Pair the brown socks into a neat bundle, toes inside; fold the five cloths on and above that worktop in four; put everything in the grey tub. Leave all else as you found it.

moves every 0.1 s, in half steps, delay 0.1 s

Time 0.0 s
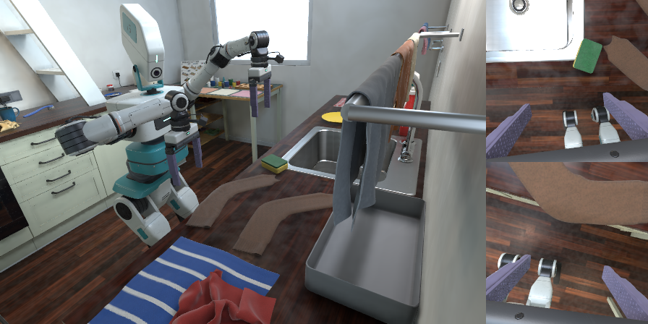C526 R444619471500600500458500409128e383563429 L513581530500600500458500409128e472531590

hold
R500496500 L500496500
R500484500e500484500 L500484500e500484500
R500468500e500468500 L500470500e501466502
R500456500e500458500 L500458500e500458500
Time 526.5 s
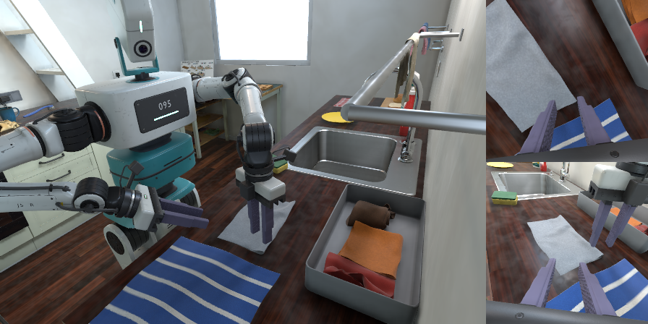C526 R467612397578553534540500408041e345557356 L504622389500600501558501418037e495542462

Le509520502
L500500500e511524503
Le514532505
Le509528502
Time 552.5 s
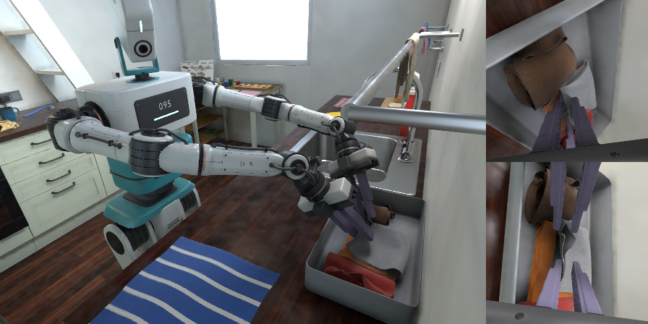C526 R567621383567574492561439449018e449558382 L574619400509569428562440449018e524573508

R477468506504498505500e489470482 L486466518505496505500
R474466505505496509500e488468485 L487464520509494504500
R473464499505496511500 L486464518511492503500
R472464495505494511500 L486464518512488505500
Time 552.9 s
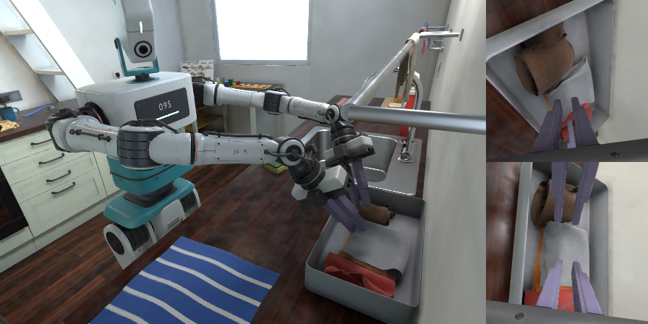C526 R562614384563578495565444449018e446551378 L571612404510573432565444449018e526568513

R471464491503494510500 L485466521512488505500
R471466491503494510500 L486464523513488503500
R470468490503496512500 L486466523513490503500
R470468488501498512500 L486468523513490503500
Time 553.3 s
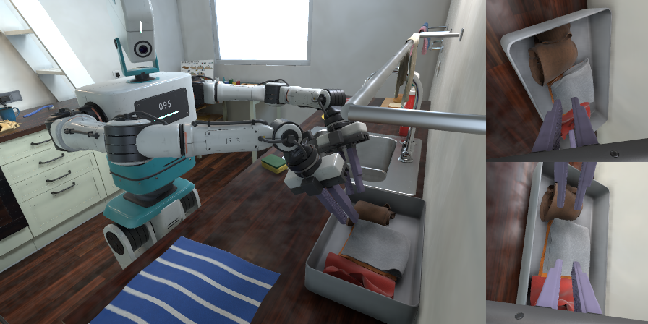C526 R556606382557582499571450450018e443547374 L568604408514579440571450450018e527561516

R469470486501498512500 L487470527515490502500
R470470488502498514500 L487470528515490500500
R469474486501498512500 L488472526513490501500
R473478487501498510500 L490478524511492501500
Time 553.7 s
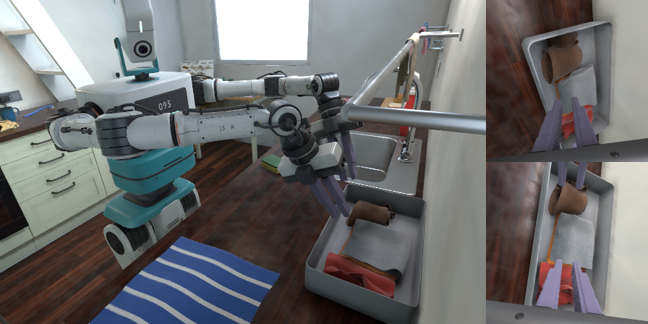C526 R549599380549587501576458451018e441543373 L565597414517585450575456451018e527554517

R478482487500498508500 L491482519508494500500
R483486492500498506500 L494488514506494500500
L498494509
R498498499 L499498502
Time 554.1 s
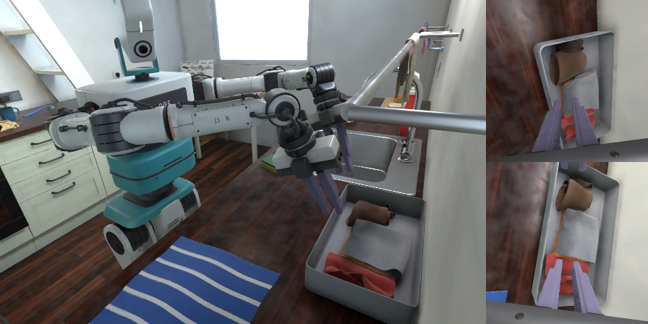C526 R544596377544590502579462452018e440540372 L563593418519588456578459453018e527550517

hold
hold
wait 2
R496504493
R488510485498502501505e489494489
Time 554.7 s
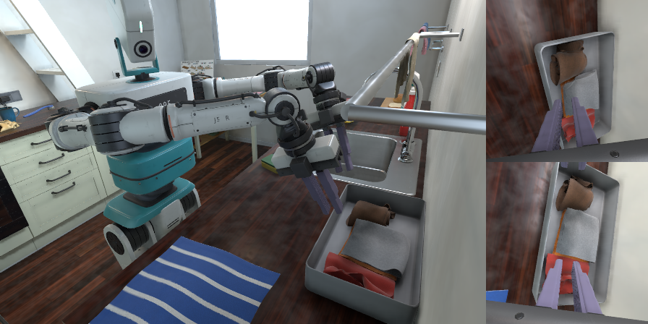C526 R544596377544590502579462452018e440540372 L563593418519588456578459453018e527550518

R478516473496502499500
R474516466495502497508
R471520464496502499500
R470522465494502500511
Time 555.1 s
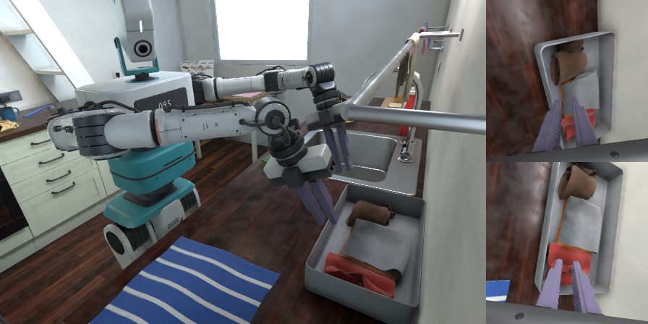C526 R539599371545589498578460452025e435540367 L563593418519588456578459453018e527550518

R470522465493502498500 L500500500
R472518466494502500500
R478514473496500499500
R486510481498500499500
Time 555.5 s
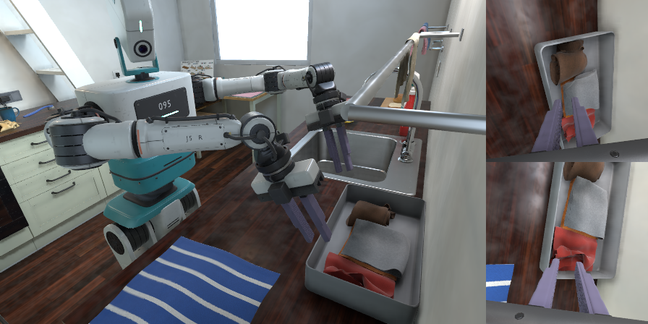C526 R533603363546589493577457453029e428541361 L563593418519588456578459453018e527550518

R493506489e493496496
hold
hold
hold
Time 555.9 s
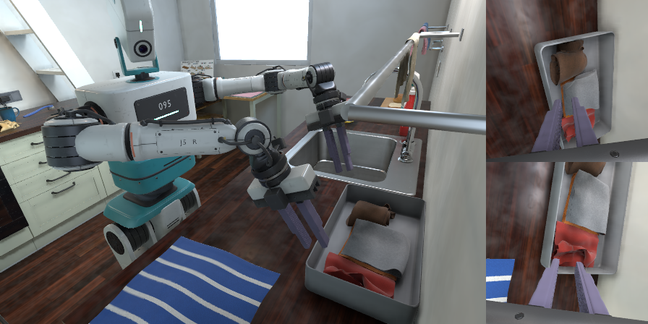C526 R532604361546588492577456453029e426541360 L563593418519588456578459453018e527550517

R502500501502506499500
R505500503504514499500
R507500504506520500500
R509500504508524500500
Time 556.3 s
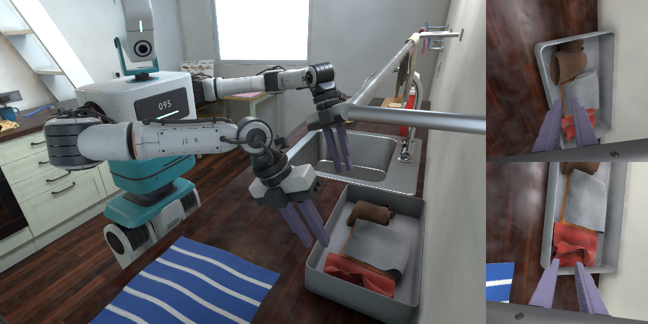C526 R532604362546588491573457447029e426541360 L563593418519588456578459453018e527550517

R511500503510528499500
R511502503510532499500
R511502503510534497500
R509502504510532497500
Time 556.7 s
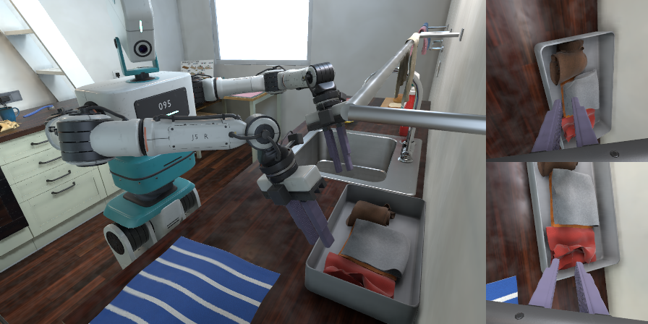C526 R535604362544589488559461429029e430540363 L563593418519588456578459453018e527550517

R509502502510532499500e517494516
R508502500510532499500e519492517
R509502502510532497500
R507502502510532497503
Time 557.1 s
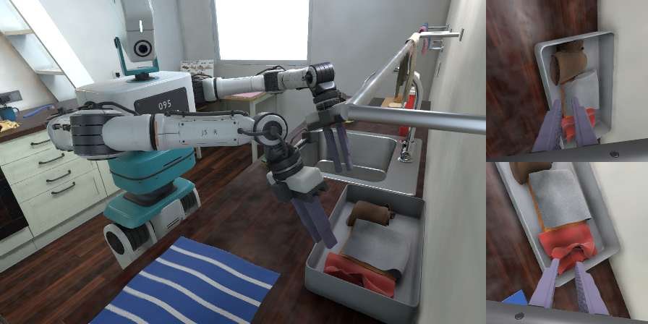C526 R537605363541590484538467414029e434540366 L563593418519588456578459453018e527550517

R506504500510532499500
R506504500512532499500
R506504500512532499500
R504502499510532497500
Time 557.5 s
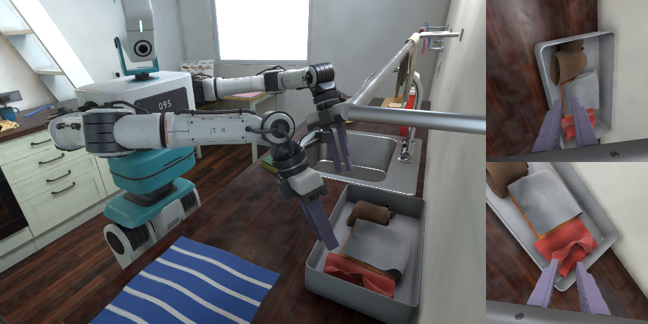C526 R538606363538591482515474404032e437540369 L563593418519588456578459453018e527550517

R504504499510532497500
R503504497510532499500
R504504499510532499500
R504506499510532499500e516498520
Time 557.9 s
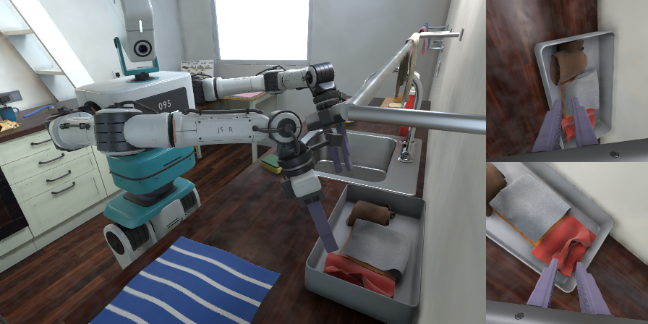C526 R539606363534592480490482402032e441541373 L563593418519588456578459453018e527550517

R501512498510532497500
R500514494510532497500
R500522494512532499500
R500528494510532499500
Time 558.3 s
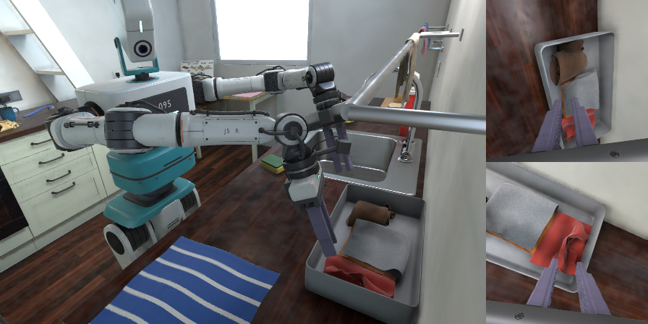C526 R539609362530593479466490406032e444542376 L563593418519588456578459453018e527550517

R501532496506522498500
R503534497504512499500
R505536496
R505534496
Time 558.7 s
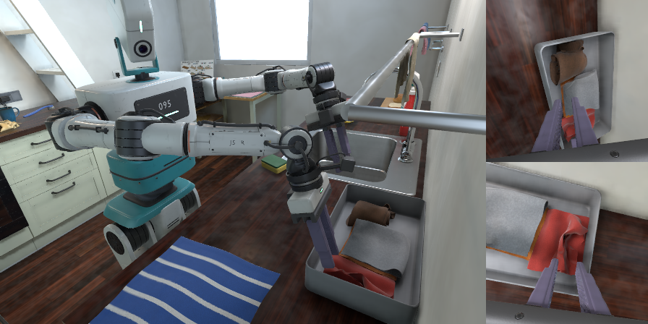C526 R540617361528594480452495412032e446547378 L563593418519588456578459453018e527550517

R503528497
R503522497
R502512499
hold
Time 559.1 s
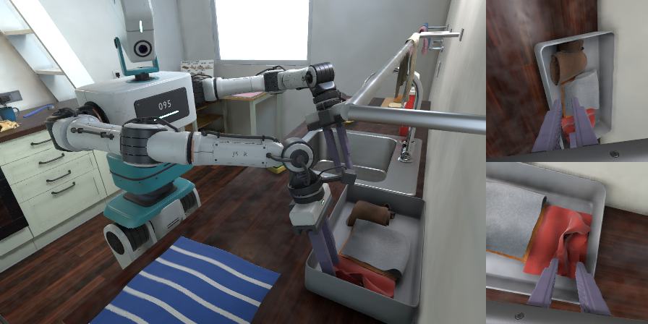C526 R541622360528594480453495412032e447551380 L563593418519588456578459453018e527550517

R500500500
hold
R500502500
R500514500
R500526500
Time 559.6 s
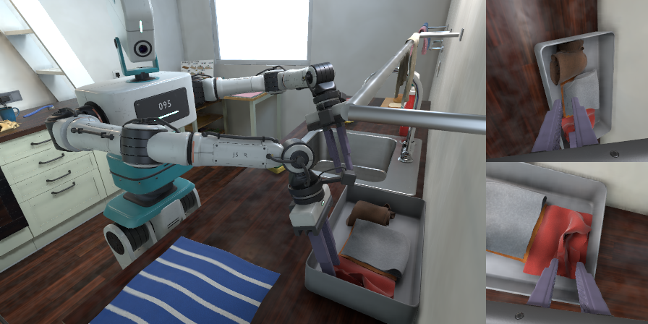C526 R541623360528594480453495412032e447551380 L563593418519588456578459453018e527550517

R500526500
R500518500
R500512500
R500510500500500500497
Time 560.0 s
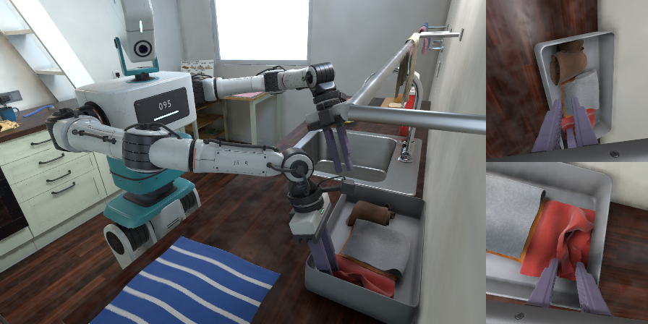C526 R541628360528594480453495412032e448554380 L563593418519588456578459453018e527550517

hold
hold
R501500502500500500494
hold
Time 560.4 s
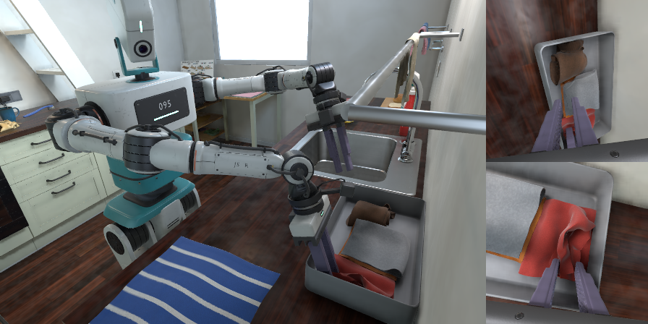C526 R541629360528594480453495412026e448555380 L563593418519588456578459453018e527550517

R500500500500500500496
hold
hold
hold
R500500500500500500496
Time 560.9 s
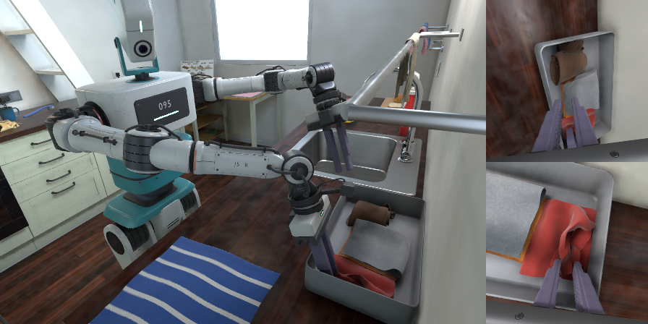C526 R541629360528594480453495412022e448555380 L563593418519588456578459453018e527550517

hold
hold
hold
R500500500500500500495
hold
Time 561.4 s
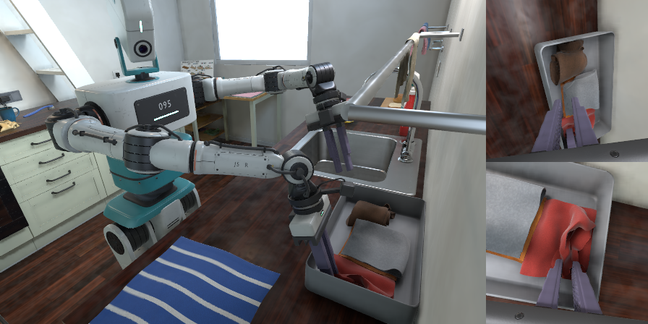C526 R541629360528594480453495412013e448555380 L563593418519588456578459453018e527550517

hold
hold
R500500500500500500494
R500500500500500500494
hold
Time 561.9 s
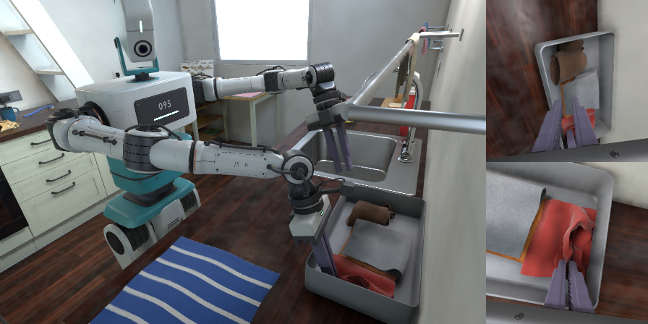C526 R541629360528594480453495412006e448555380 L563593418519588456578459453018e527550517

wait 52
R500494500
R502486499
R502476501
R503470503
R503468503e504480505
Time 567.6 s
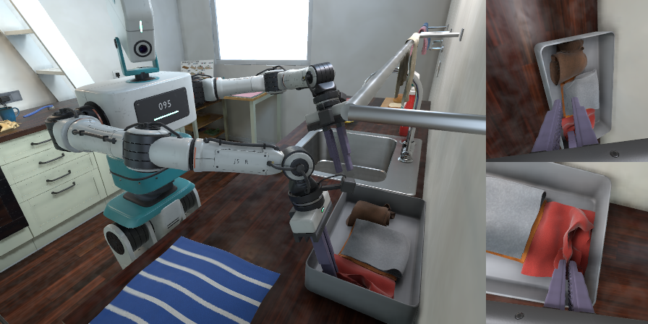C526 R541626360528594480453495412006e448553380 L563593418519588456578459453018e527550517

R503466503e506478507
R505466503e505480509
R505466503
R503468503
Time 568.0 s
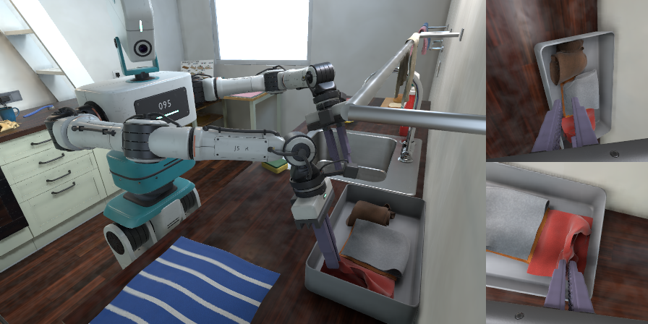C526 R542618361528594480453495412006e448549381 L563593418519588456578459453018e527550517

R503468503
R503476503
R502484501
R502492499
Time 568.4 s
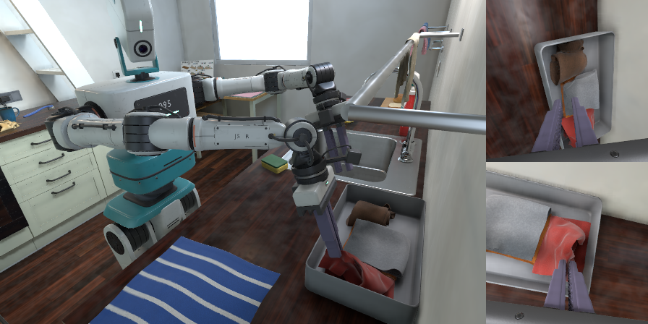C526 R542612362528594480453495412006e449546383 L563593418519588456578459453018e527550517

R500496500
hold
R500500500
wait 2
R500488500 L499498502
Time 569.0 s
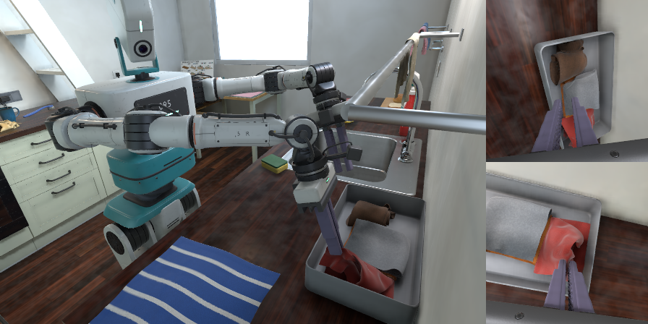C526 R543611362528594480453495412006e449546383 L563593418519588456578459453018e527550517

R500474500499500498500 L497496503499500498500
R498462501501500496500 L495494505499500496500
R496454499500498494500 L494496510499500496500
R496446499500498494500 L493496512497500497500
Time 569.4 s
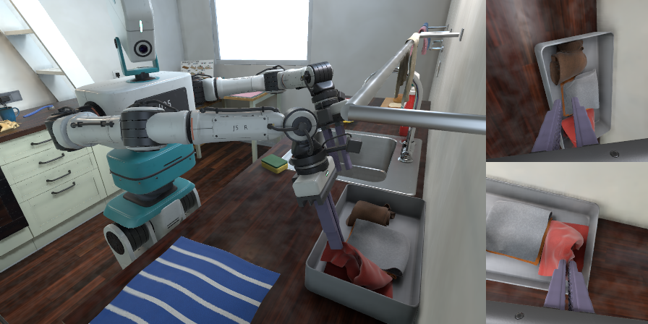C526 R543606362529593480452496412006e448543382 L563593419520587456577458453018e527550519

R497442503500498494500 L493494512497500497503
R497440503502498493500 L494492514497500497500
R495438504502498493500e483464490 L491492513497500497500
R493438504498498494500 L487494514494498500500
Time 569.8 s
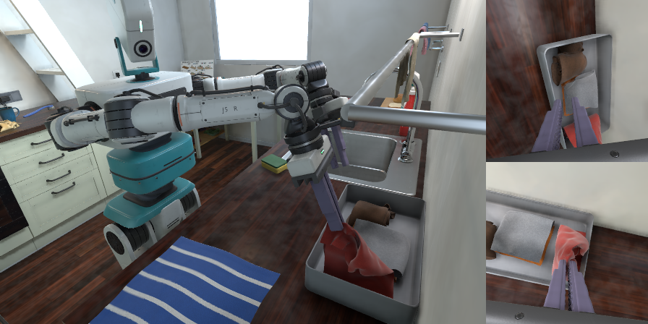C526 R542593362535592481454499411006e443537378 L561591422523586454576455454021e527550524

R493438506496498493500 L486494516490498503500
R493440506496498493500 L487494520489498505500
R494440508498498492500 L485492521488498508504
R492440508495498491500 L483494519488496508500e495502543
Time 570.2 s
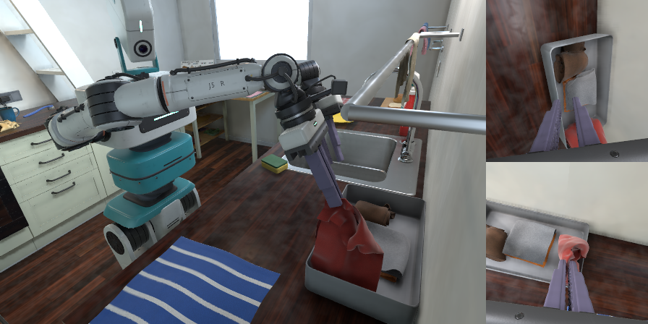C526 R540579364540589480455500411006e439529376 L558590425523583449577452458021e527551531

R491440511495498491500 L480494518488496508500
R489440511495498491500 L480496518488496510500
R487444514496498493500 L479498514488496510503
R485444514496498493500e471470500 L478498510485496514500
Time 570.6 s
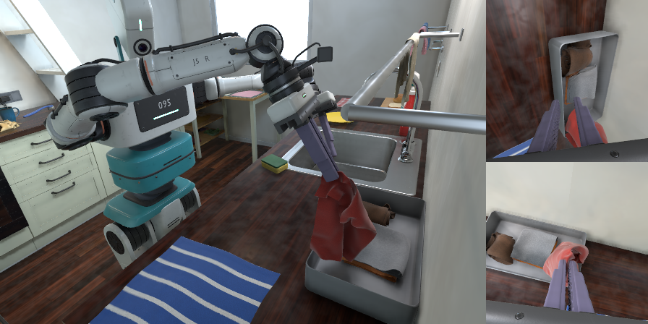C526 R538566366547586477456500410006e433522373 L554589429520579441581454465025e526553541

R482444517497496490500 L477500508484496519500
R477446521497496490500 L477498508483496519500
R473446524495498491500 L475498507483496519503
R472452526495498491500 L475500507483494521500
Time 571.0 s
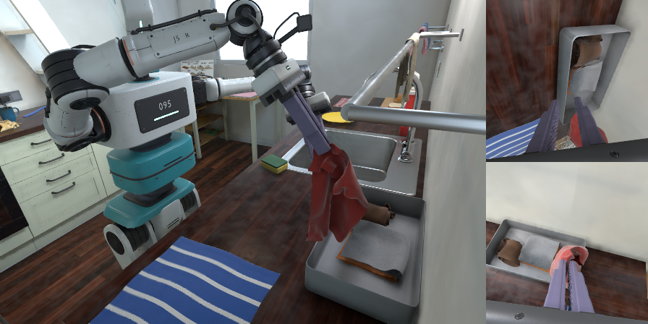C526 R534554370553581476459500409006e427516372 L549588431513573433588460473028e524556548

R471456529496498493500 L475502507483494521500
R468460527496498495500 L473502507484496523500
R468466527498496494500e465478495 L471500508484496525500
R465470530499496496500 L469500507485496527500
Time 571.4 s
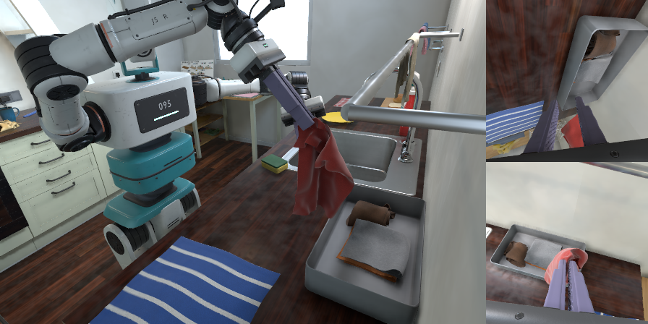C526 R527543376558577474460500408006e419511370 L543588433504565424594472481031e521560555

R463474531499498498500 L466500503485496527503
R465480530499498498500 L468500503486496525500
R466484528499496498500 L471500502488496524500
R471488524 L475500501491498519500
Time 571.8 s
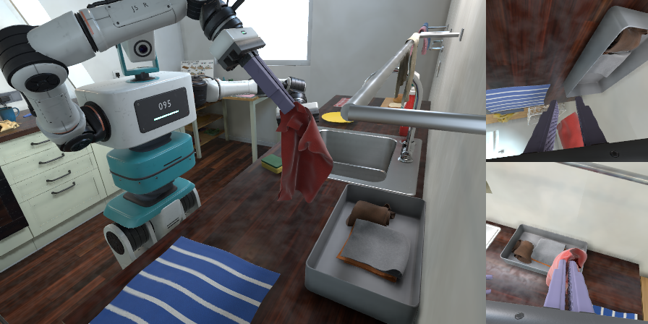C526 R519538382561575475462500407006e413508369 L536588434495556417599490487031e517562561

R480492516500498500500 L481500499494498514500
R490496509 L489500499
R497500503500500500500 L498500501499500502500
L500500500
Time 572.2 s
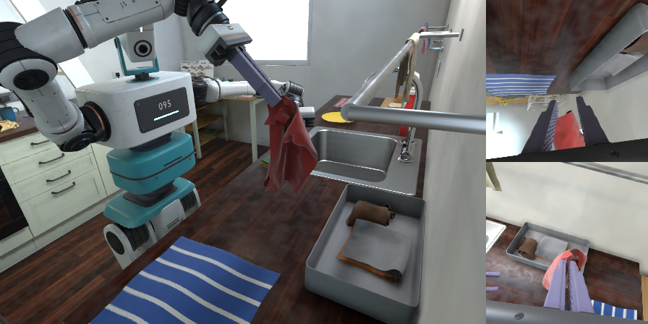C526 R515536386562575476464500407006e409507368 L532588434491550414599500489034e516564563

hold
hold
hold
hold
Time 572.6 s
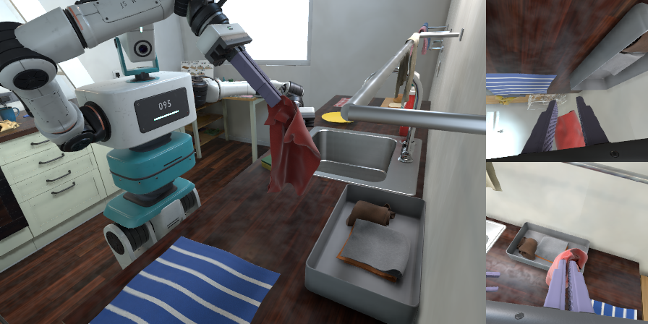C526 R515536386562574476463500407006e409507368 L532588434490550414599500489034e516564563

L498500501
hold
hold
hold
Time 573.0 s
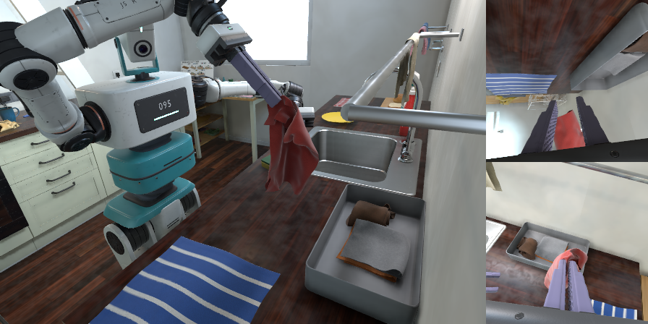C526 R515536386562575476463500407006e409507369 L532588434490550414599500489034e516564563

hold
hold
hold
hold
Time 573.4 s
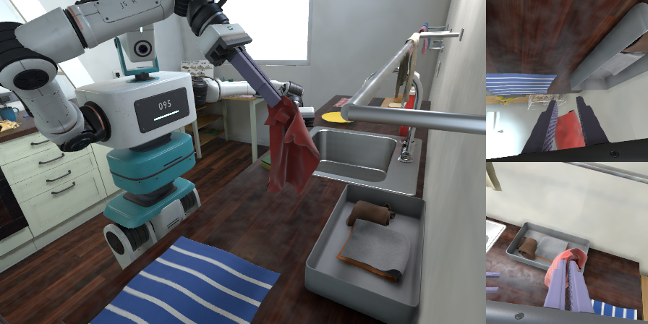C526 R515536386562575476463500407006e409507368 L532588434490550414599500489034e516564563

hold
hold
hold
hold
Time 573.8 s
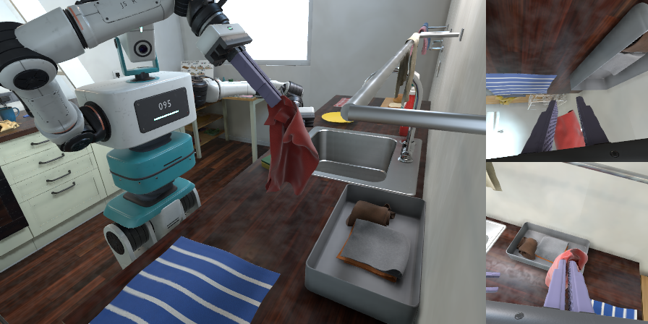C526 R515536386562575476464500407006e409507368 L532588434490550414599500489034e516564563

hold
hold
hold
hold
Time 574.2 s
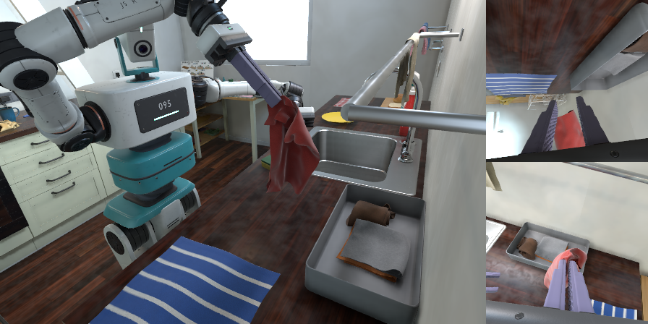C526 R515536386562575476464500407006e409507368 L532588434490550414599500489034e516564563

hold
hold
hold
hold
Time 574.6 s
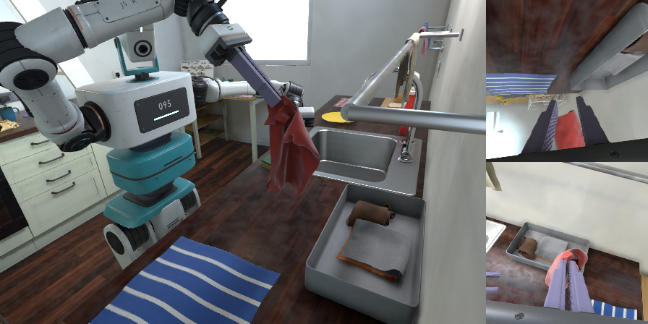C526 R515536386562575476463500407006e409507368 L532588434490550414599500489034e516564563

hold
hold
hold
hold
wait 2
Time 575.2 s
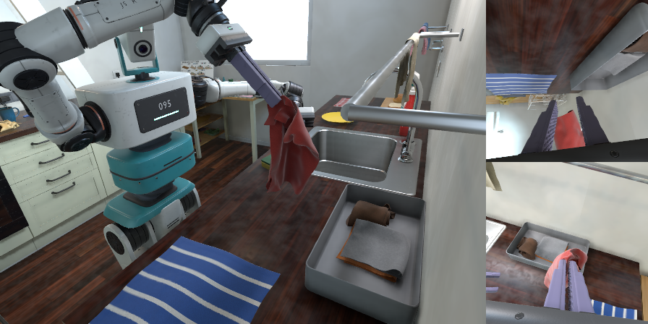C526 R515536386562575476463500407006e409507368 L532588434490550414599500489034e516564563

hold
hold
hold
R502500499504504499500 L497500497500498500500
R504500499508510498500 L494500493498496501500
